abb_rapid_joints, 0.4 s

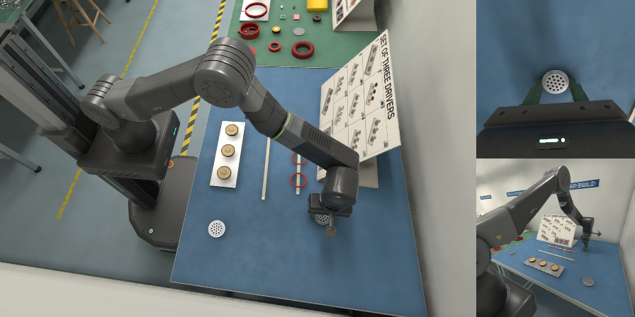R joints 11 70 52 0 58 79, 703 -192 14, 0 0 -100, -100 0 0, 53. Torso joints 493. Base. Camera 551 -449 840, -14 46 -88, 99 13 -9
MoveAbsJ [11.0,69.6,52.0,-0.1,58.3,79.2], vmax, fine, tool0;
g_MoveTo 52.9;
Set_torso [493.5];
Set_base [0.0,0.0,0.0];

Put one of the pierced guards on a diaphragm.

MoveAbsJ [10.8,64.6,56.4,0.0,59.0,79.4], vmax, fine, tool0;
g_MoveTo 47.9;
Set_base [0.2,-0.1,0.0];
